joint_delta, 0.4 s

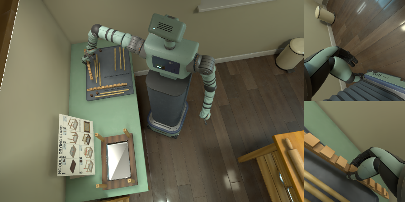R joints -24 96 -64 71 -66 -23 -134, 43 -772 878, 1 -1 -100, 51 -86 1, 17, tips 9 23 106, 17 50 105, 3 56 105. L joints -12 16 -10 46 38 -68 148, 38 353 556, 5 -40 -92, 79 -55 28, 30, tips 13 -18 104, 17 -61 105, 3 -60 105. Torso joints 370. Base. Camera 754 250 2300, -36 -21 -91, -38 92 -6

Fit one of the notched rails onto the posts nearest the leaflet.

R479542500535496485534485t502507499i500493497m500500500 L500500500500499500501499t500500500 B500500500
